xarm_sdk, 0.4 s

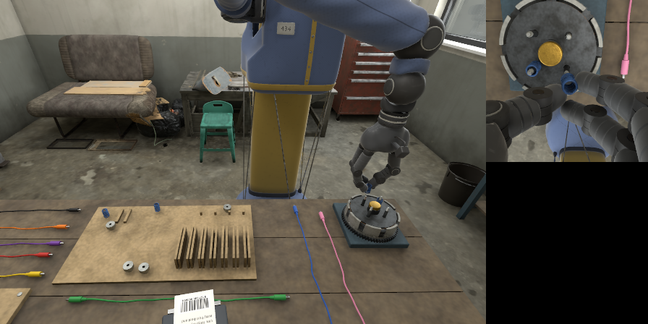R 678 151 144, 1 0 -100, -1 -100 0, 0, tips 0 -12 176, 15 17 179, -15 4 175. Base. Camera 1228 -191 579, -82 -1 -57, -2 100 1
arm.set_servo_cartesian([678.3, 151.4, 144.2, -180.0, -0.8, -0.6])
arm.set_gripper_position(0)
arm.move_thumb(0.0, -11.7, 176.1)
arm.move_index(15.2, 16.6, 178.6)
arm.move_middle(-15.2, 4.4, 175.2)
base.move(0.0, 0.0, 0.0)

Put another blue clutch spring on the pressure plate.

arm.set_servo_cartesian([676.1, 155.6, 133.9, -183.6, -4.1, -0.4])
arm.move_thumb(0.0, -5.2, 173.6)
arm.move_index(15.2, 3.8, 173.8)
arm.move_middle(-15.2, 3.9, 175.0)
